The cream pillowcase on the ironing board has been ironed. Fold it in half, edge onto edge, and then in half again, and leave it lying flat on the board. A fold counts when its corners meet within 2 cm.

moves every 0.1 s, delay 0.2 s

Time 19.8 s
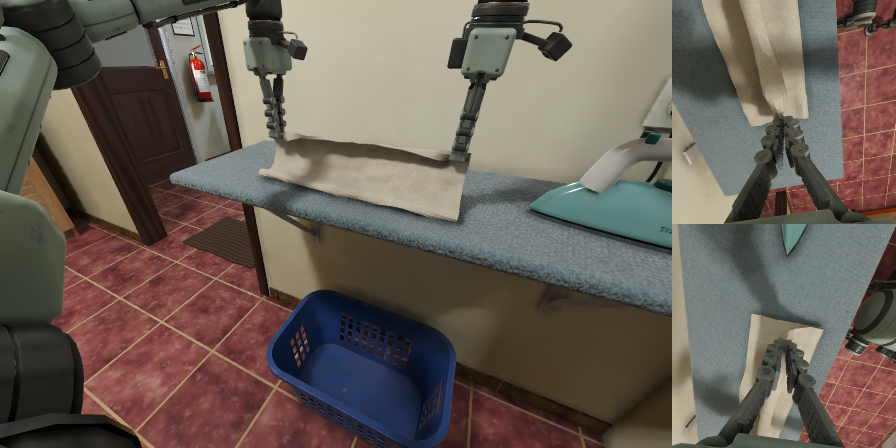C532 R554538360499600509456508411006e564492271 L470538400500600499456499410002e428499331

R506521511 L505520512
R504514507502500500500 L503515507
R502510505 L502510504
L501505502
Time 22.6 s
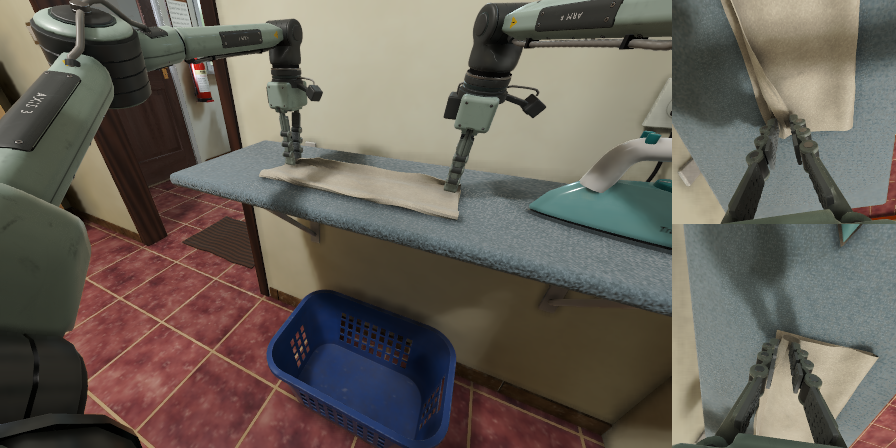C532 R559553370501598518456517412019e567500274 L475553409500600500456500410019e434503335

R504493506503500500500 L504493507
R503492506504500500505 L503492507500500500504
R502490504503500500500 L502491504
R501488502502500500500 L501490502
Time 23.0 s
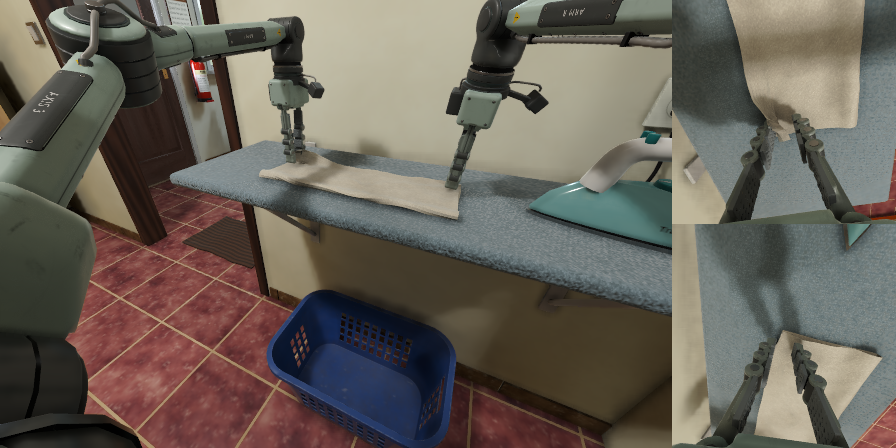C532 R560551372501598521456520412027e567499274 L476551411500600500456500410028e439503336

R500487501502500500500 L501487502
R501485501503500499500 L501485502
R501486501 L501486501
R500489501502500500500 L501489501
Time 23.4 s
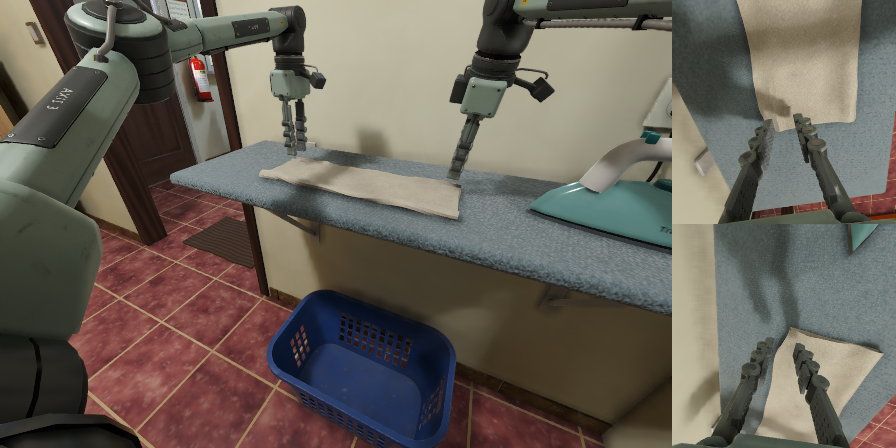C532 R560545373501597525456523413030e567497273 L476546413500600500456500410030e443501336

R500495501 L500495501
L500499500
hold
R499500500
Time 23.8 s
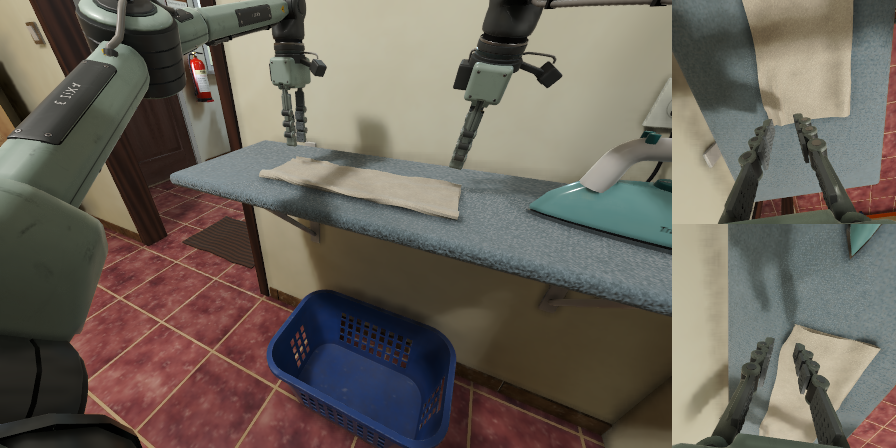C532 R561541373502596528456526414030e566496273 L477542413500600500456500410030e445501336

hold
L501503504
L501508507
L502513510
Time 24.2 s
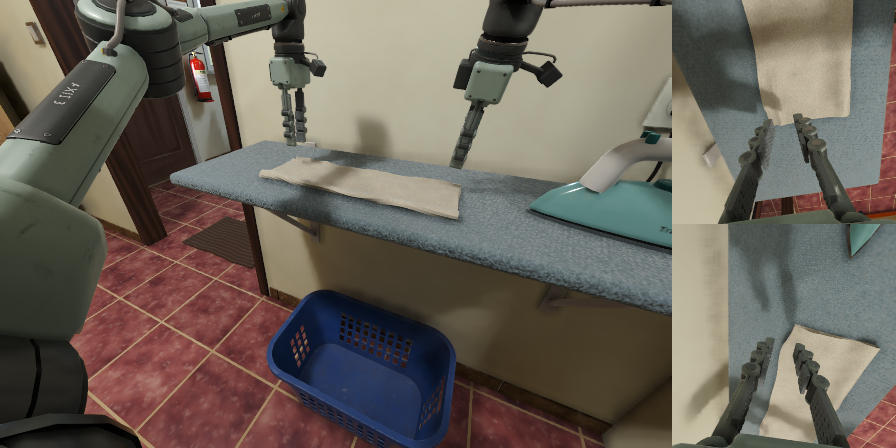C532 R560541373502596528456525414030e566496273 L477543414500600500456500410030e446501337

L502515513
L503517512
L502518510
L501516506
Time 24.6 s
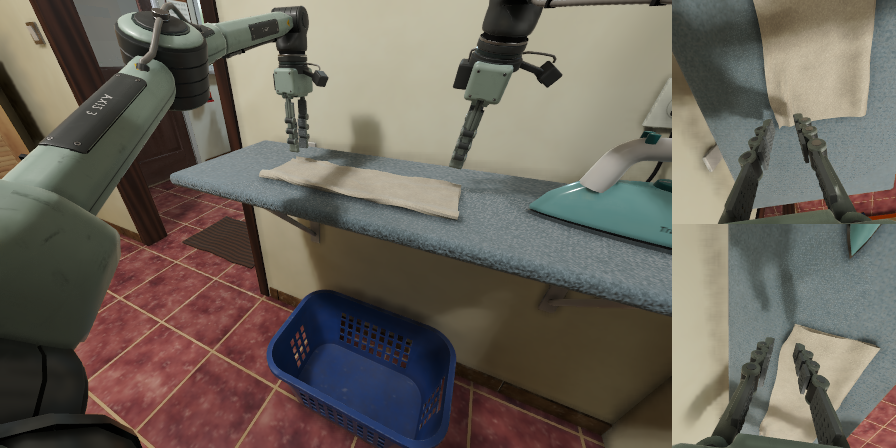C532 R560541373502596528456525414030e566495273 L478549418500600500456500410030e453506339

L501512503
L501508501
L500506500
hold
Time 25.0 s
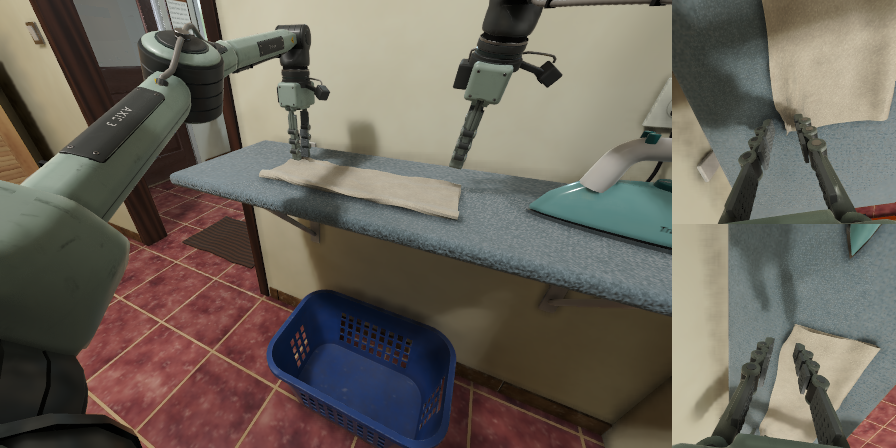C532 R560541373502596528456525414030e566496273 L478555420500600500456500410030e454508340

hold
L500504501500500500492
hold
hold
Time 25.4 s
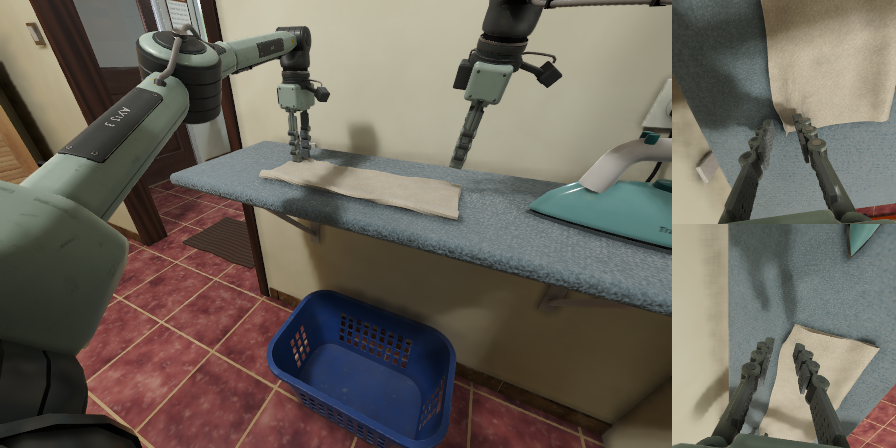C531 R560541373501596528456525414030e566496273 L478555420500600500456500410030e454508340

hold
hold
hold
L500504501500500500492
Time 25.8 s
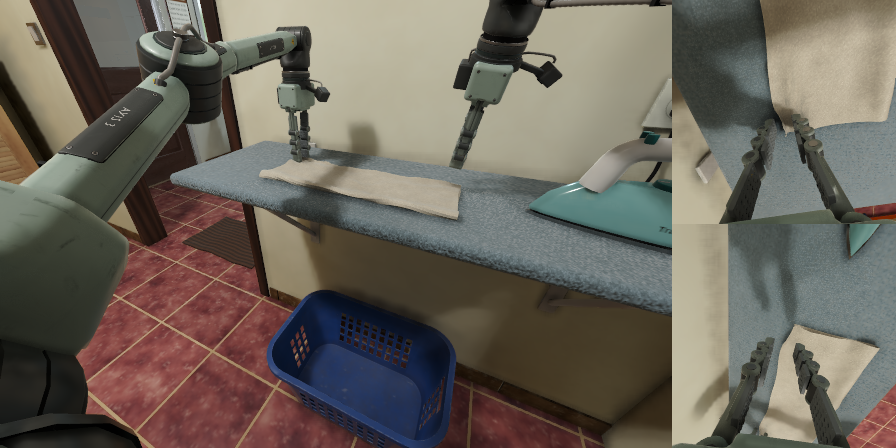C531 R560541373501596528456525414030e566496273 L478555420500600500456500410023e454508340

L499505499
L499505498500500499491
L498504497
L498504497500500500495
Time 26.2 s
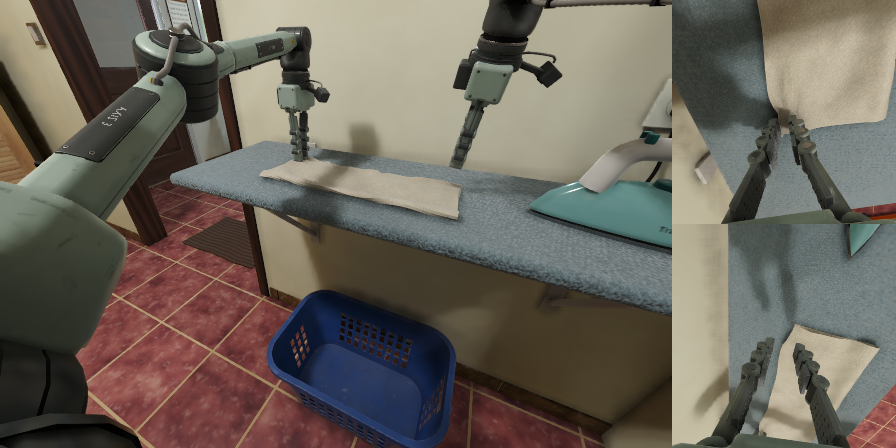C531 R560541373501596528456525414030e566496273 L478555419500600500456500410009e452508340

L498505497
L498504497
L498505497
L498505498500500500500
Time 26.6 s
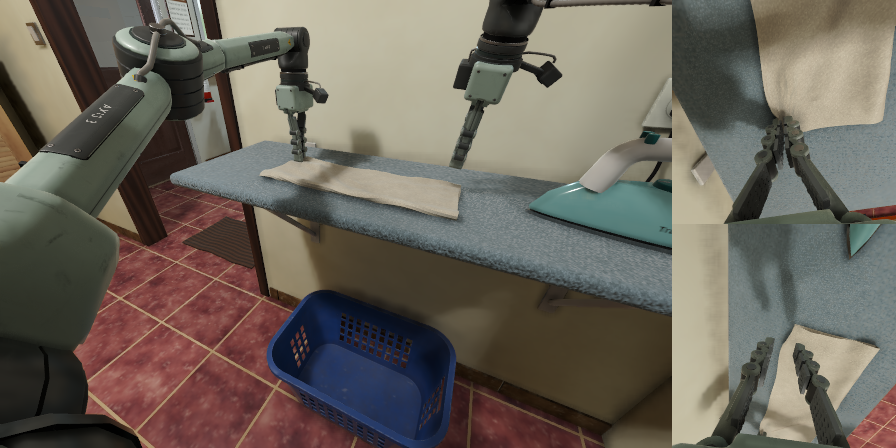C531 R560541373501596528456525414030e566496273 L477555418500600500456500410002e448507339

hold
L498505499
hold
hold
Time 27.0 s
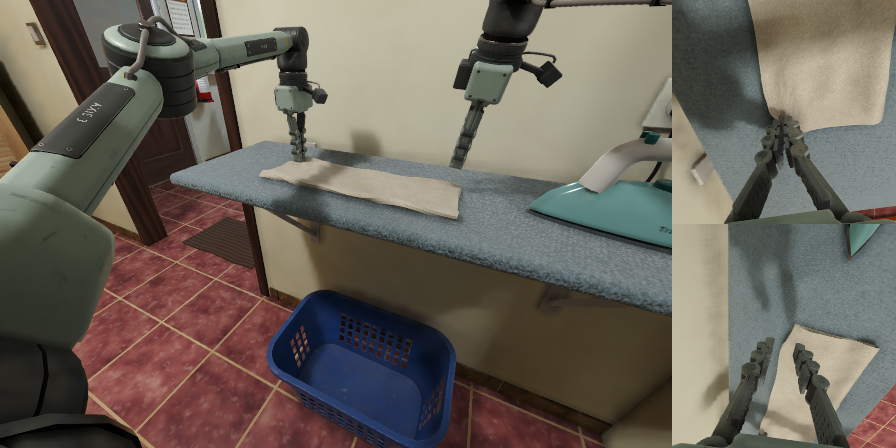C532 R560541373501596528456525414030e566496273 L477555418500600501456501410002e446507339

L498501498
L497496497
L496489496
L496483494
L495480490
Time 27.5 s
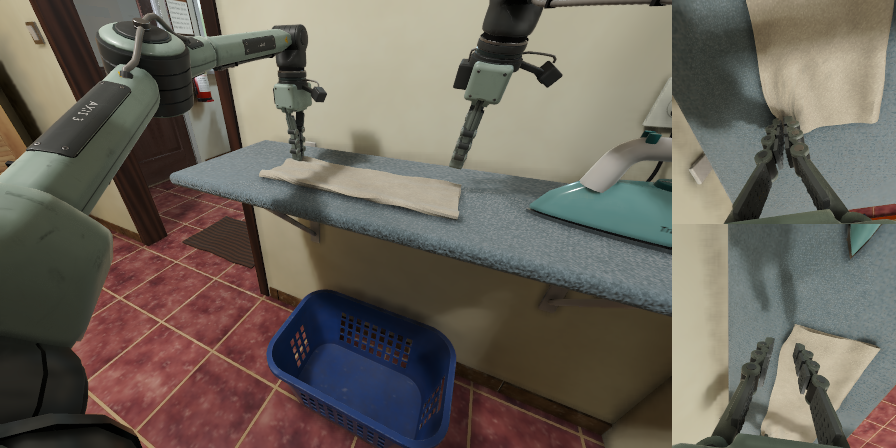C532 R560541373501596527456525414030e566496273 L476553416500600500456500410002e445506338

L493480487e485486492
L492481484
L491484483
L493492489
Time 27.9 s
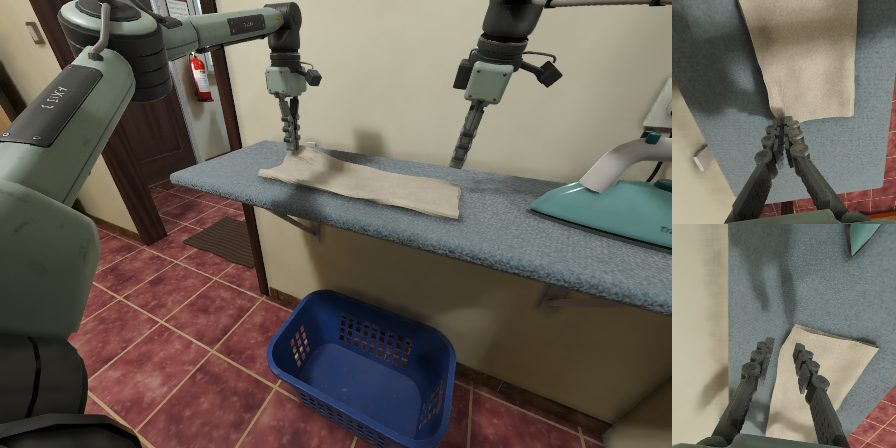C532 R560541373501596527456525414030e566496273 L473545411500600501456500410002e438500335

L497499496
L501508503
L503514508
L504516510
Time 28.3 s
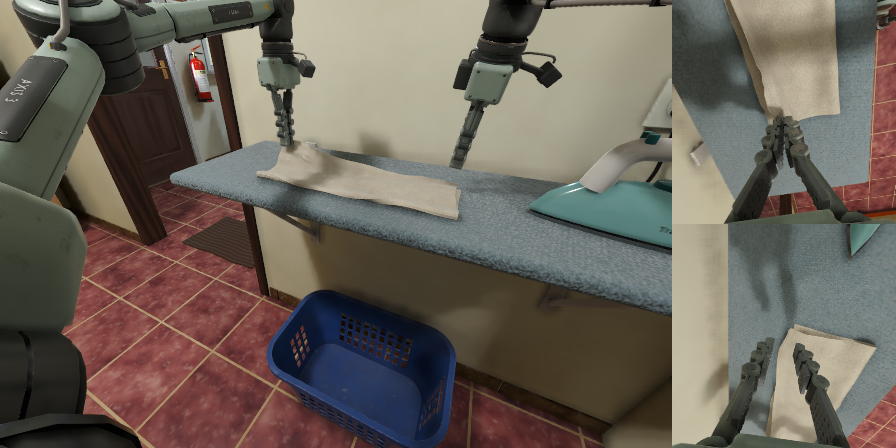C532 R560541373501596528456525414030e566496273 L472544408500600500456500410002e434500334

L505515510
L504512507
L502509503
L500504502
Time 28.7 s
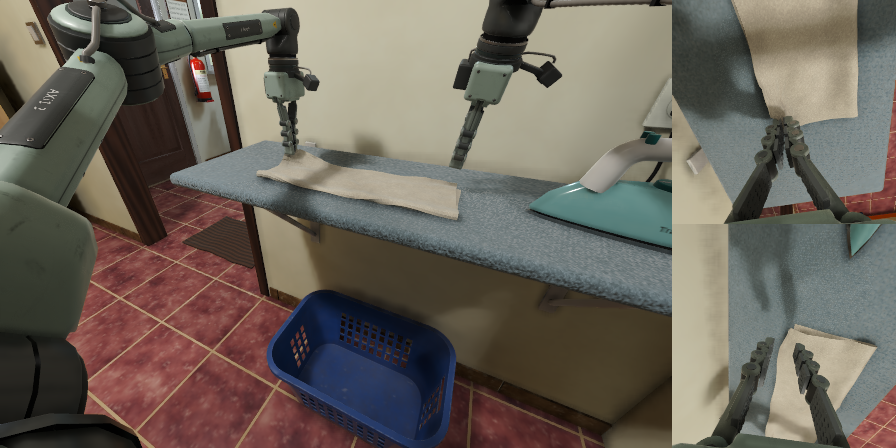C532 R560541373502596528456525414030e566495273 L473550412500600500456500410002e439503336

hold
L500500500
hold
hold
L500502501
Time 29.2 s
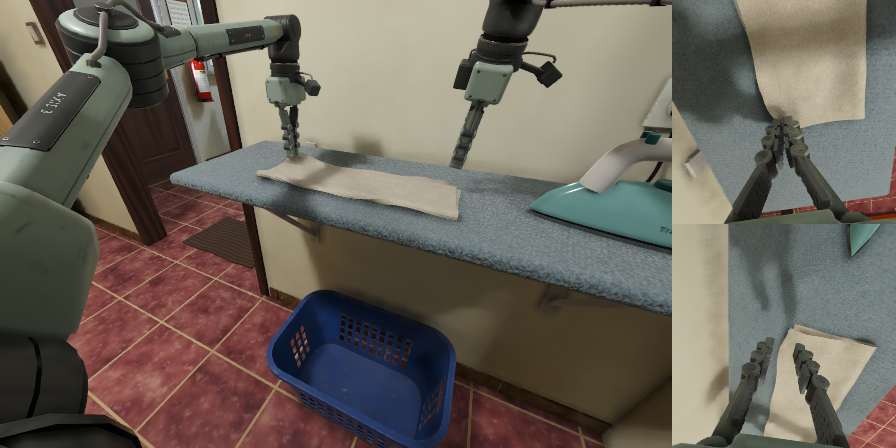C532 R560541373502596528456525414030e566496273 L473551413500600500456500410002e439503336

L501505502
L502506503
L502505503500500500515
L501503501
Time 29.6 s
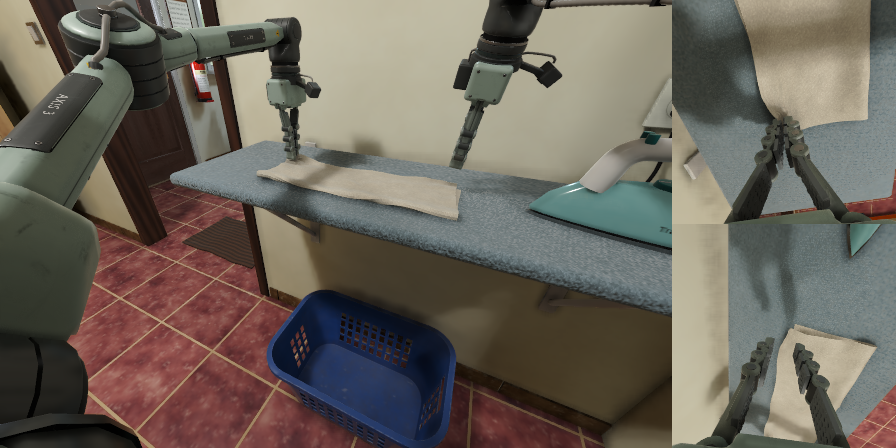C532 R560541373501596528456525414030e566496273 L474553413500600500456500410002e439504337

hold
hold
hold
hold
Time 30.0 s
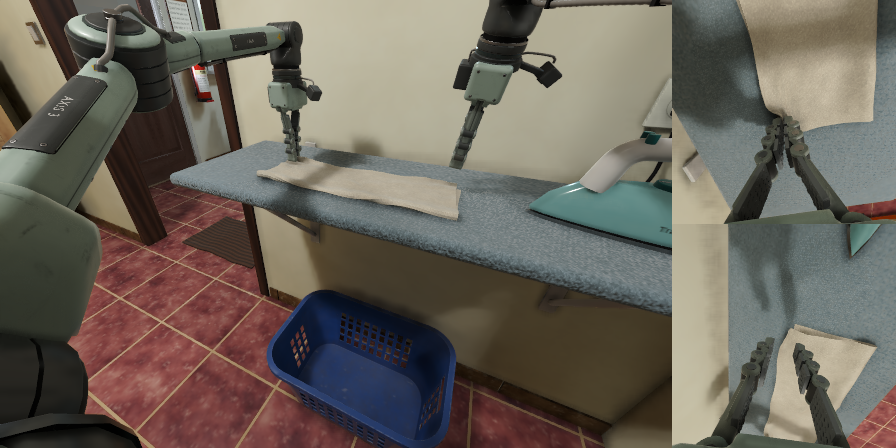C532 R560541373501596528456525414030e566496273 L474554414500600500456500410005e440505337

hold
hold
L500500501500500500509
L501498503
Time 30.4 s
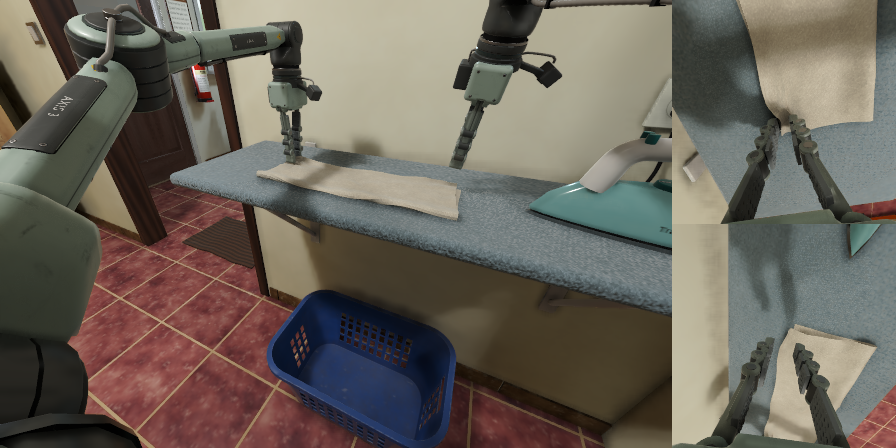C532 R560541373501596528456525414030e566496273 L474554414500600500456500410017e440505337

L503496505
L504494507
R500500500500499500503 L503493507500500500504
R499500497500496499500 L502492505
